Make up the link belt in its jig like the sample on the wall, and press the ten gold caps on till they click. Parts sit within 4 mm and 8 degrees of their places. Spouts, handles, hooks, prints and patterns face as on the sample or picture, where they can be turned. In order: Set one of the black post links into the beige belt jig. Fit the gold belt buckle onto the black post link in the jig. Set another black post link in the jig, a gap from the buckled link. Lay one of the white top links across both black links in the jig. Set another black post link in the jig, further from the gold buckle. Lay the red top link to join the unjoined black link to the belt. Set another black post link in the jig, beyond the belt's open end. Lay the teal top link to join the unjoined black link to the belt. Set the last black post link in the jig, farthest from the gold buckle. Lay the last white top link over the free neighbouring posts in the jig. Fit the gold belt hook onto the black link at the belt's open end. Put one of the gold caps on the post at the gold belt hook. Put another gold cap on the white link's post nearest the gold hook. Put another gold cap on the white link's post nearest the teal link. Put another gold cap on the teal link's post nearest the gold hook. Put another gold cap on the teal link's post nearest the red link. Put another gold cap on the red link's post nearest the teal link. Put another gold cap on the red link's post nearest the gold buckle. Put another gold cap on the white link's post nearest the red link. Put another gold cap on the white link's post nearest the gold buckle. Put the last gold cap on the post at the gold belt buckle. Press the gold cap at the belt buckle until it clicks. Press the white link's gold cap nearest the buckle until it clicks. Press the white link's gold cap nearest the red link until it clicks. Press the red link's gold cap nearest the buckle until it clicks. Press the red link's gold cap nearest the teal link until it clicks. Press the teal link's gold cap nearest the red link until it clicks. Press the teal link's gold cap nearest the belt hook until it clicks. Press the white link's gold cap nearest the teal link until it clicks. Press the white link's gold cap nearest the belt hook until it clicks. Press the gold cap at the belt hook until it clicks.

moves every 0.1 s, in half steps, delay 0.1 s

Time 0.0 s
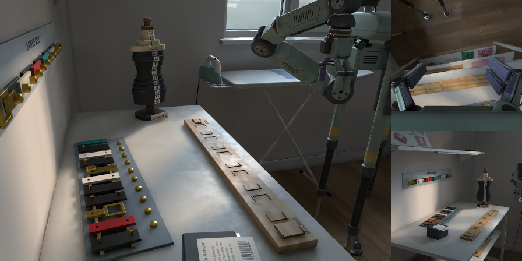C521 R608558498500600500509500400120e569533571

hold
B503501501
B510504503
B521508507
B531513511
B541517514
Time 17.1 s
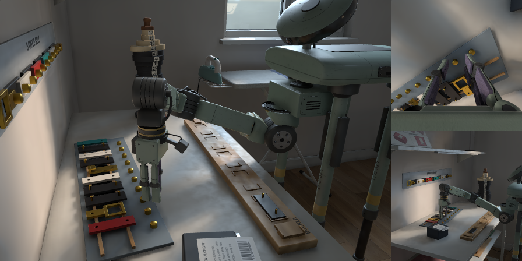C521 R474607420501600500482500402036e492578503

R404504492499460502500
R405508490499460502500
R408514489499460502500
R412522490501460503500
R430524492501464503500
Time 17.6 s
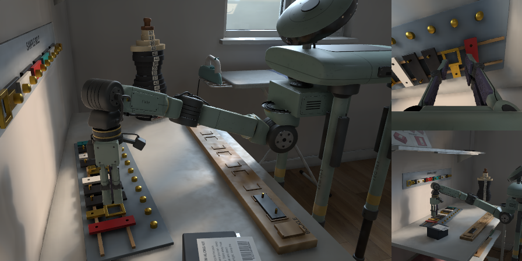C521 R449609419502600500518500402036e495579490

R458522495500476504500
R479516496498486503500
hold
hold
hold
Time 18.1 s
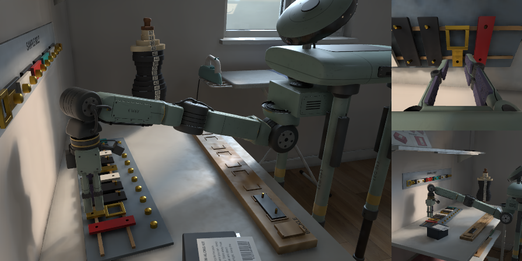C521 R439614418501600500536499407036e498581480

hold
R498518499
R498532499
R500536500
R500524500500498500500
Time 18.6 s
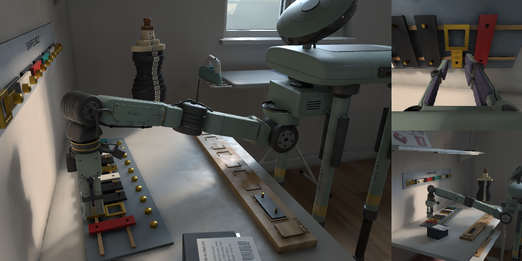C521 R439617417500600500537500407036e497582481

R501514498
hold
hold
R499498502500502500488
hold
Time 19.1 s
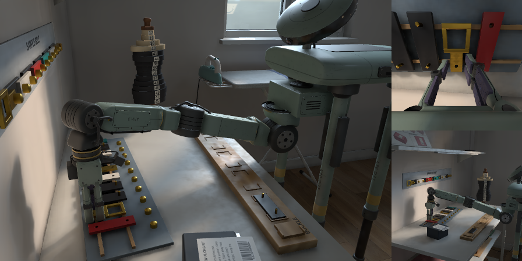C521 R439620417500600500537500407036e495584483

R500500500
hold
hold
hold
R500482500500500500490
R503460499
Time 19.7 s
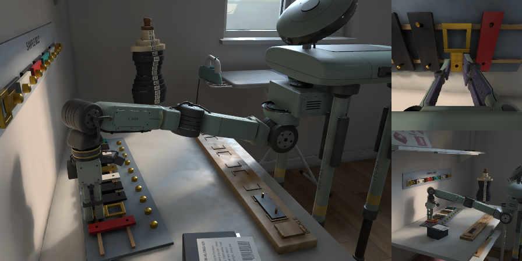C521 R439620417500600500537500407026e495584483

R513442499500506500500
R527442498500516500500
R552460500500528500500
R577476501500534500500
R593490502501538498500
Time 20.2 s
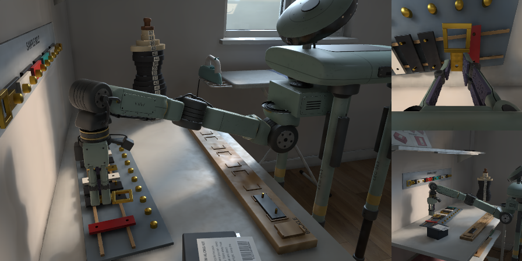C521 R446608417499600500523500403025e497578484

R599498500499540497500
R600502499499540497500
R599502500500540496500
R601500497500540496500
R603500498501540498500
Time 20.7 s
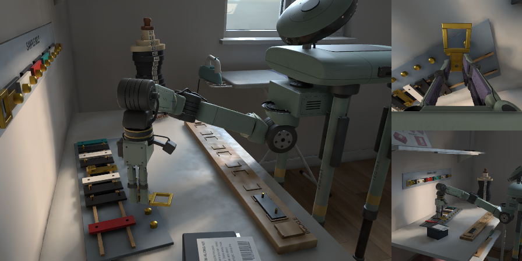C521 R472608417499600500488500401025e493578499

R600500499501540498500
R603500498499540497500
R600500499499538497500
R600500499501540498500
R603500498501540498500
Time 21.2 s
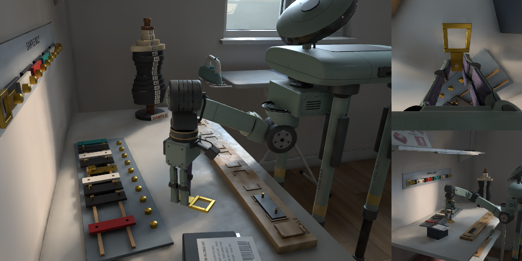C521 R498608417499600500455500411025e493575503

R598500498499538497500
R601498497498540499500e510482487
R601498497498540499500e513478482
R603500498501540498500
R600500499501540498500e514484471
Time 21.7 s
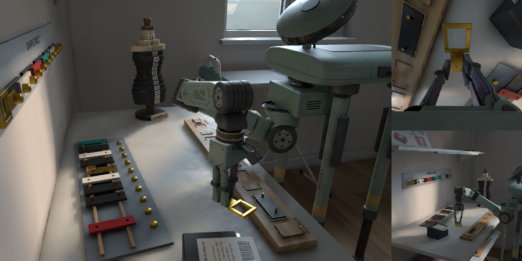C521 R524608416499600500426499432025e496569500

R598500498499540497500e511498464
R597502499499540497500e513494464
R593506499500540500500e512500458
R579508498500536500500e511502460
R550514498501526498500e507504474
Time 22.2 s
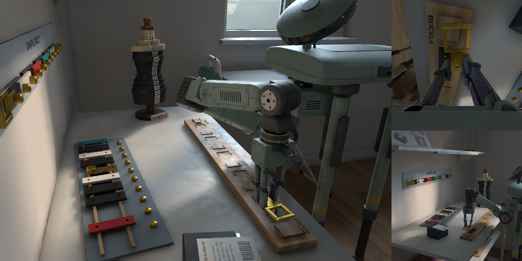C521 R548608416499600500408499462025e500566491

R526516500499516497500
R509516501
R502514501500502500500
hold
hold
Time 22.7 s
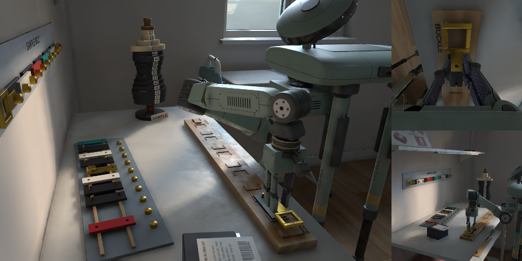C521 R553612416500600500404500471025e501567488

hold
R500502500
R500508500
R500512500
R500512500
R499512502
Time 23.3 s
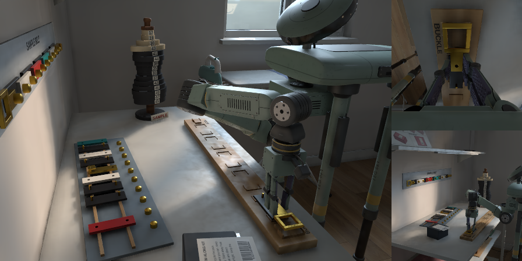C521 R553614416500600500404500471025e500567488

R499514502
R500512500
R500512500
hold
hold
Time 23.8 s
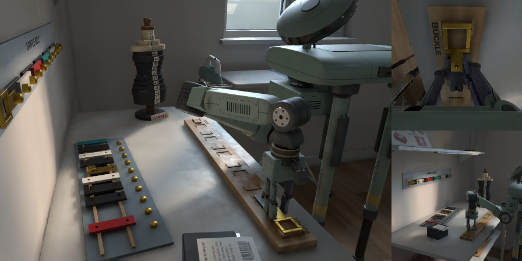C521 R553617417500600500404500471025e500569488

R500502500500500500510
R500502500500500500507
hold
hold
R500498500
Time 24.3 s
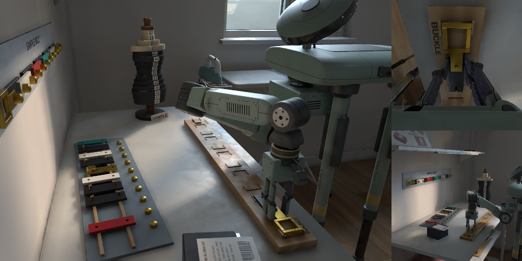C521 R553617417500600500404500471033e500569488

R500486500
R498470499
R490460501500508500500
R474458505500516500513
R445468508500526500500
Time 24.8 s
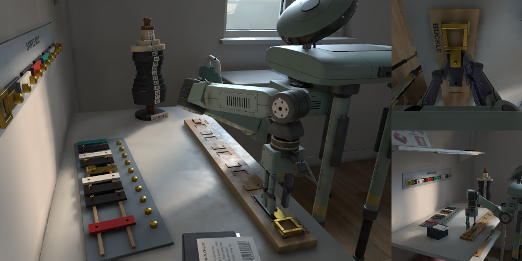C521 R552611417500600500403500475032e500567488

R422482512500532500500
R403494515500536500500
R395498517500538500500
R392500518500540500500
R392502518500538500500
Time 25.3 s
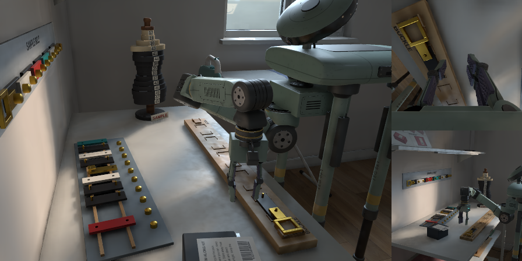C521 R529607420500600500400500505045e498566501

R394502519501538503500
R395500517501538503500
R395498517500538500500
R396500515500538500500
R393502516501538503500
